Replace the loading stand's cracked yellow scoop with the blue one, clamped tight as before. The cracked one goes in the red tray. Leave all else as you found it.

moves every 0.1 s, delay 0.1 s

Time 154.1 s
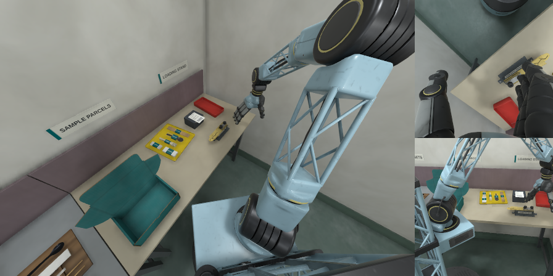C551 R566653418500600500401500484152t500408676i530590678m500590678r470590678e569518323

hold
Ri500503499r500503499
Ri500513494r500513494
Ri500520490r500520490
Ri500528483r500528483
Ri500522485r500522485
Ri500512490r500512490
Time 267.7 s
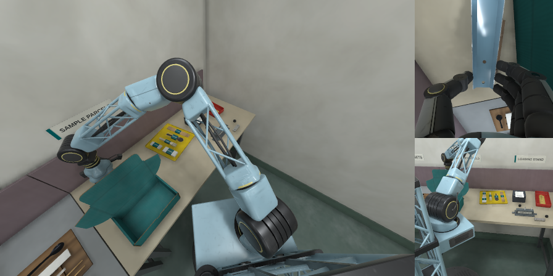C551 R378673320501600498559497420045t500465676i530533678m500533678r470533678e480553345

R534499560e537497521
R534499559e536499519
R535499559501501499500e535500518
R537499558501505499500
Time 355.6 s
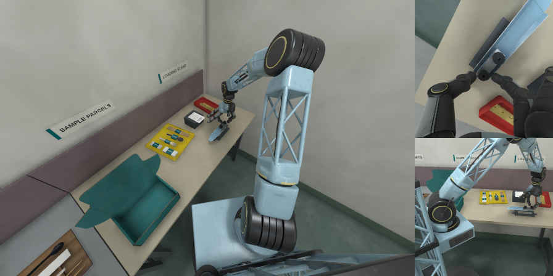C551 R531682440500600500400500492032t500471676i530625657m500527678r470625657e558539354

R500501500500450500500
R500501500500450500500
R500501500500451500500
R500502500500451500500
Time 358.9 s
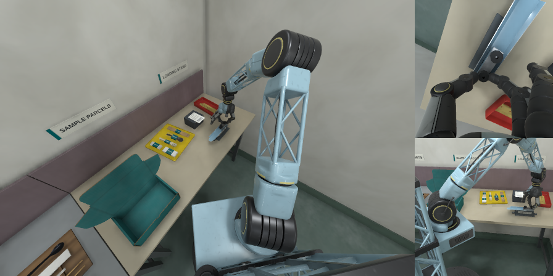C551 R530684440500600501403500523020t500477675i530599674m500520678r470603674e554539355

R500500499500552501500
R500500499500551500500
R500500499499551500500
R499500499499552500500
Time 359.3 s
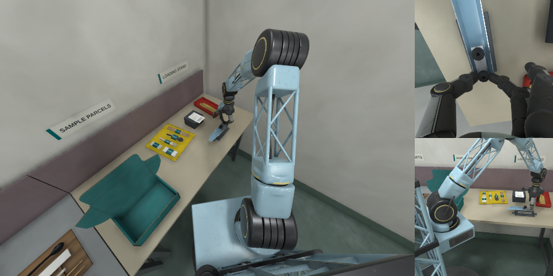C551 R531684440500600501444499583020t500477675i530595676m500520678r470603674e545537354

R499500498499552500500
R499500499500551500500
R499500499500551500500
R499500499500552500500
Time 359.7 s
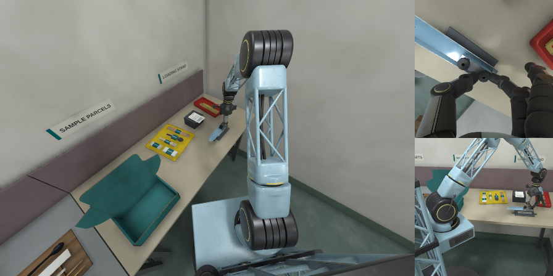C551 R531684440500600500515500599020t500477675i530595676m500520678r470603674e535537353

R499500499499552500500
R499500499499552501500
R499500499499551501500
R499500499500551500500
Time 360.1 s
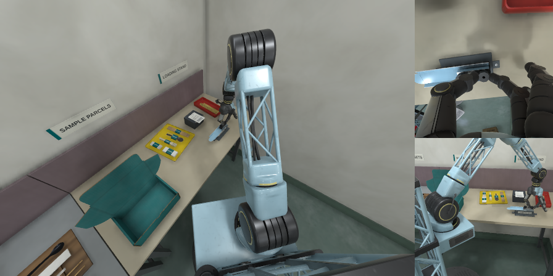C551 R531684440500600500578500562020t500477675i530595676m500520678r470603674e525538352

R499500499500551500500
R499500499500552500500
R499501500499552500500
R499501500499552500500
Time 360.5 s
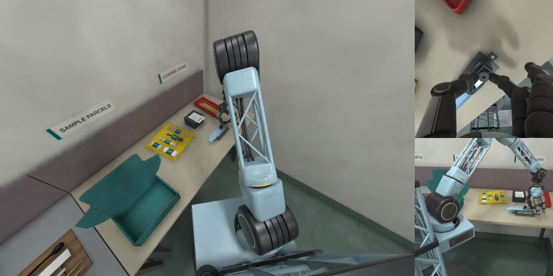C551 R531684440500600501600500493020t500477675i530595676m500520678r470603674e515539352

R499500500499551500500
R500500499500550500500
R500501500500549500500
R500500500500549500500
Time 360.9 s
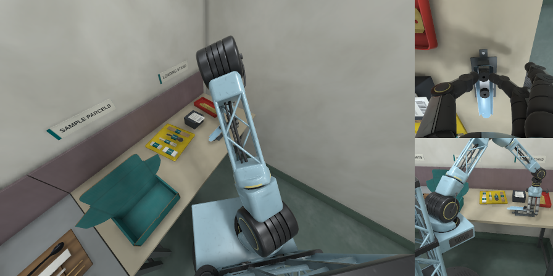C551 R530684440500600500569500428020t500477675i530595676m500520678r470603674e505543351

R500500500499549501500
R500501500499549501500
R500501499500548500500
R500500499500534499500
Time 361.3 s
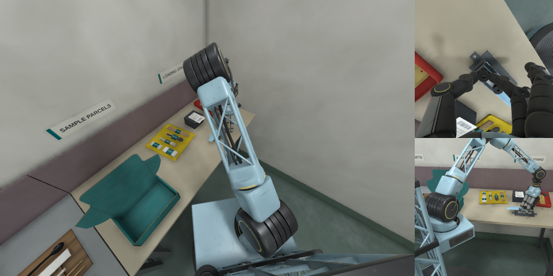C551 R530684440499600500505500400019t500477675i530595676m500520678r470603674e496548351

hold
hold
hold
R501499500500496500500t500508497m500488496
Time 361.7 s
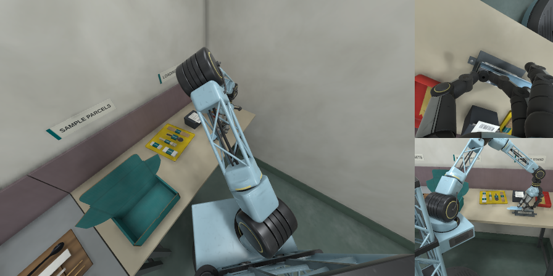C551 R530684440500600500475500403019t500477675i530595676m500520678r470603674e492550350

R501498500500492500500t500503499m500495499r500502499
R501498500500483500500t500499500m500501500r500501500
R500497499500473500500
R500497499500462500500t500499500
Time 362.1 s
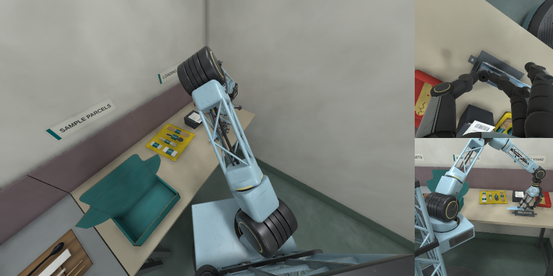C551 R531683440500600500487500401021t500476676i530595676m500520678r470603673e494549351

R500497500500455500500t500499500m500501500r500499501
R500498500501451500500t500498500i500505497m500504500r500503498
R500498500501450500500t500496500m500505500
R500498500500450500500t500497500i500506497r500505497
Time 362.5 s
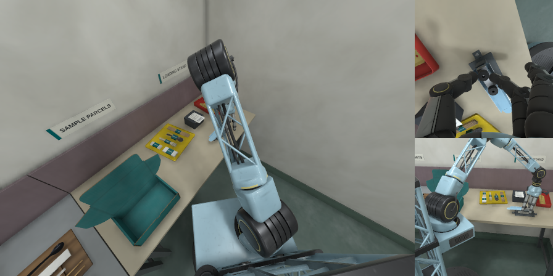C551 R531682440500600500546500411024t500474676i530596676m500522678r470603673e502544350

R500499500500450500500i500515492r500512492
R500500500500450500500i500518490r500512491
R500499500501449500500i500518488r500508494
R500499500501448500500i500512491r500505496
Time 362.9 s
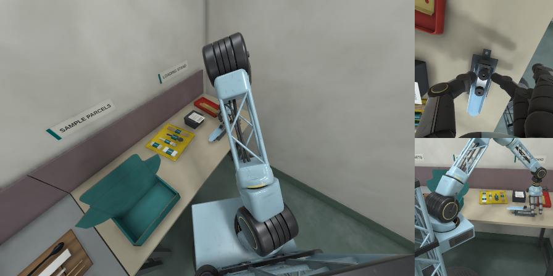C551 R531682440500600500593500464031t500471676i530611668m500526678r470613667e511540351

R500500500500448500500r500505496
R500500500500448500500i500505496r500505496
R500500500500448500500i500504496r500505496
R500499500501448500500r500505496
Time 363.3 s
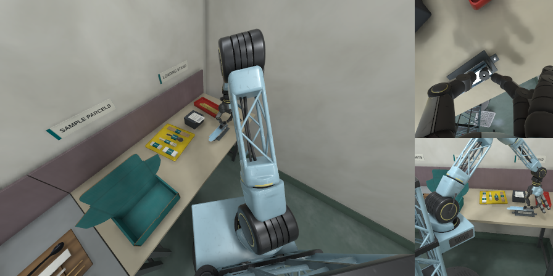C551 R530682440500600500593500538031t500471676i530622660m500526678r470616664e521538351

R500500500501448500500i500503497r500505496
R500500500500448500500i500505496r500505495
R501500500500448500500r500504496
R501500500500448500500i500503497r500504496
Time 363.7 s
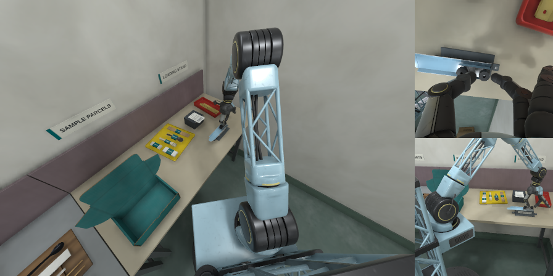C551 R530682440500600500542500591031t500472676i530622660m500526678r470621660e531536352

R500499500500448500500r500503497
R500499500500448500500
R500500500501448500500
R500500500501448500500r500503497
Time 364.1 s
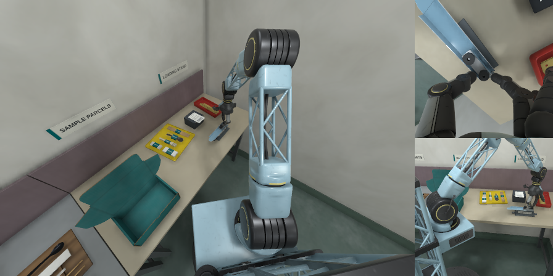C551 R530682440500600500468500595031t500472676i530625657m500526678r470619662e541536353

R500500500500448500500r500503497
R500500500500448500500r500506495
R500500500500449500500r500507494
R500500499500448500500r500508493
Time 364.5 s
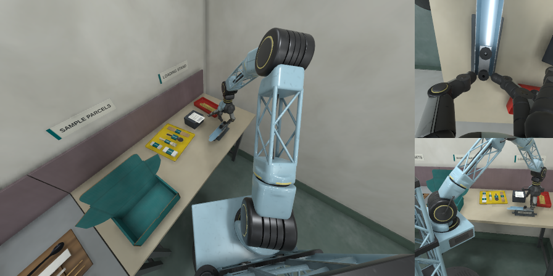C551 R530682440500600500412500547031t500472676i530625657m500526678r470618663e551537354

R500500500500448500500r500503497
R501500500501449500500
R500500500501449500500
R500500499500450500500
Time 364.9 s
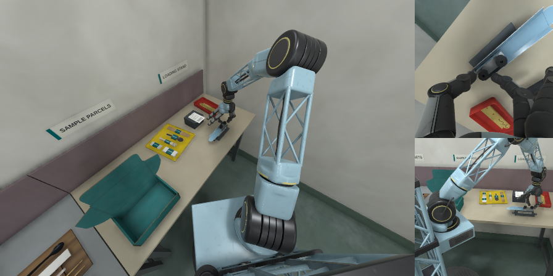C551 R530682440500600500403500475031t500472676i530625657m500526678r470624657e560540354

R500501500500450500500
R500501501500450500500
R500502500500450500500
R500502500501451500500
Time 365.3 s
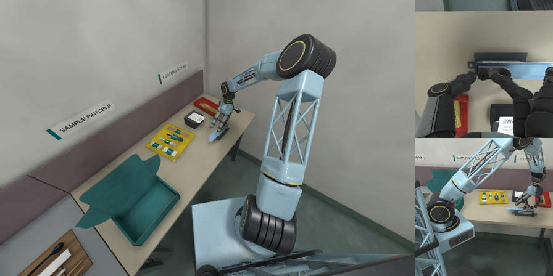C551 R530682440500600500444500417031t500472676i530625657m500526678r470624657e570544356

R500502500501451500500
R500502500500450500500
R500502500500455500500
R500502500500472500500
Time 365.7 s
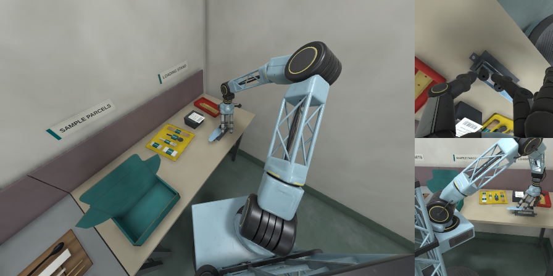C551 R530683440500600500513500401031t500472676i530625657m500526678r470624657e579549357

hold
hold
hold
Rt500502500m500498500
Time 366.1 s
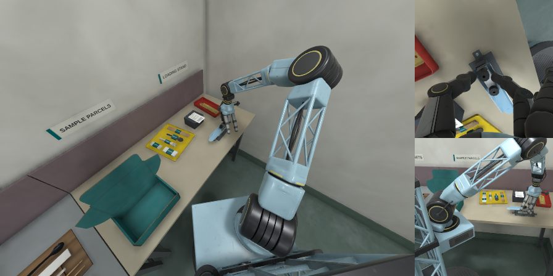C551 R530684440500600500537500407031t500472676i530625657m500526678r470624657e582551358

Rt500504500m500495500
R500500500500501500500t500504500
R500499500500502500500t500504500m500495500
R500499500500504500500t500504500m500495500
R500500500500507500500t500501500i500499501m500497499
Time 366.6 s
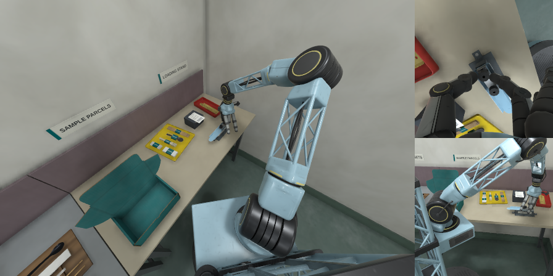C551 R530683440500600500535500406024t500475676i530625657m500522678r470624657e582551358

R500500500500515500500t500504499i500495504m500492497r500496504
R500500500500525500500t500508497i500493506m500486495r500493506e492494498
R500500500500536500500t500509497i500493506m500486495r500493506
R500500500500544500500t500510497i500492506m500486495r500492506
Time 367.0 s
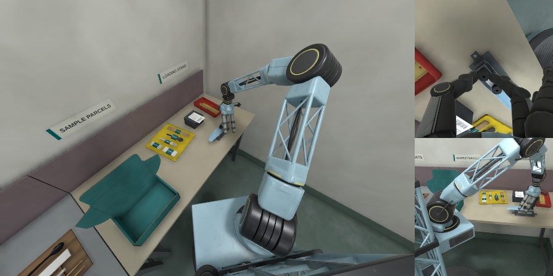C551 R530683440500600500515500401021t500476676i530621660m500520678r470622660e580549357

R500500500500548500500i500492506r500492506
R500500500500549500500i500492506m500486495r500492506
R500500500500550500500i500492505r500492505
R500500499499551500500i500492505r500492505
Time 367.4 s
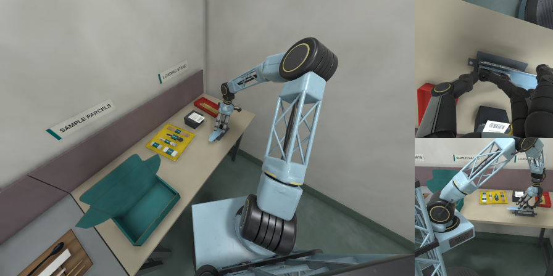C551 R530683440500600500451500413019t500477676i530612667m500520678r470612667e571544356

R500500499499552500500i500492505r500493504
R500500499499552500500i500492505r500492504
R500500499500551500500
R500500499500551500500r500494503
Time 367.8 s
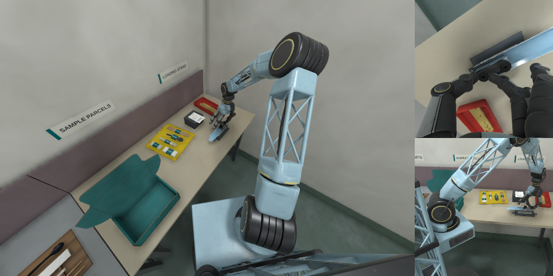C551 R530683440500600500405500469019t500477676i530603673m500519678r470603672e561541355

R500500499500552500500r500494503
R500500499499552500500
R500500499499551501500
R500500499500551501500
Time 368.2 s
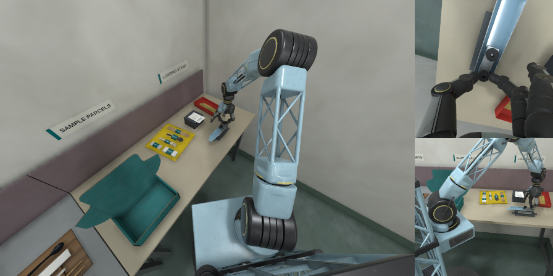C551 R530683440500600500406500533019t500477676i530599675m500520678r470597676e551538354

R499500499500552500500
R499500499499552500500
R499500499499551500500
R499500499500551500500
